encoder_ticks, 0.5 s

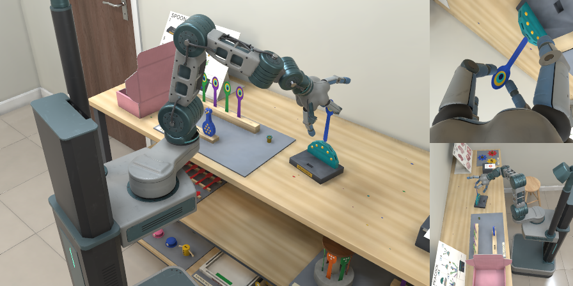R joints -23 81 4 114 -43 23 -115, 613 -178 234, 75 -2 -66, 4 100 1, 31, tips 0 -25 157, 98 0 155, 0 25 157, -98 0 155. Torso joints 570. Base. Camera -448 -992 973, 50 66 -56, 80 -60 -1
1791,2973,2098,3343,1556,2306,741,31,0,-25,157,98,0,155,0,25,157,-98,0,155,570,0,0,2048

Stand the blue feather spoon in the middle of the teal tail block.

1786,2971,2102,3348,1565,2295,736,17,0,-21,155,97,0,156,0,18,153,-97,0,156,570,0,0,2048
